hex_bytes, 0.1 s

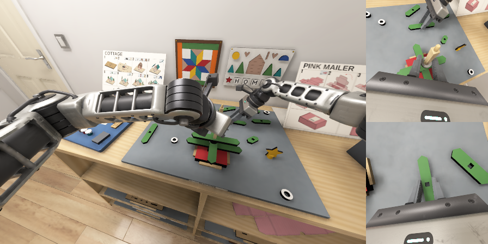R 239 372 476, -48 86 16, 31 0 95, 25. L 108 253 290, 51 70 50, 70 0 -71, 27. Base. Head 1 39. Camera 401, 0 63 77, 100 0 0

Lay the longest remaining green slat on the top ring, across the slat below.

800800800800800800FFF7A3804858800800800FFF800800800800800
